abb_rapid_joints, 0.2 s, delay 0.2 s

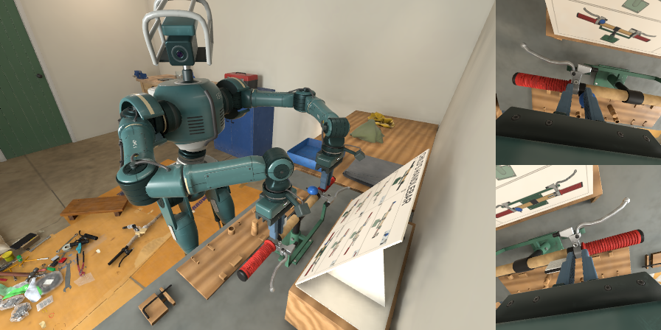R joints 82 30 -78 80 -99 93 52, 546 -152 200, 4 3 -100, -6 -100 -4, 14. L joints 92 28 -94 75 -87 87 44, 554 147 204, 1 -1 -100, -5 -100 1, 21. Torso joints 464. Base. Camera 769 -539 656, -56 67 -49, 77 64 0
T_ROB_R: MoveAbsJ [81.8,30.5,-78.0,80.2,-98.8,93.4,51.8], vmax, fine, tool0;
T_ROB_R: g_MoveTo 14.3;
T_ROB_L: MoveAbsJ [92.3,27.5,-94.2,74.7,-87.2,87.0,44.4], vmax, fine, tool0;
T_ROB_L: g_MoveTo 21.3;
Set_torso [464.3];
Set_base [0.0,0.0,0.0];

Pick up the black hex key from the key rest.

T_ROB_R: MoveAbsJ [78.5,44.5,-73.8,100.2,-98.2,89.8,72.4], vmax, fine, tool0;
T_ROB_L: MoveAbsJ [92.9,26.1,-89.2,72.3,-78.3,92.4,31.2], vmax, fine, tool0;
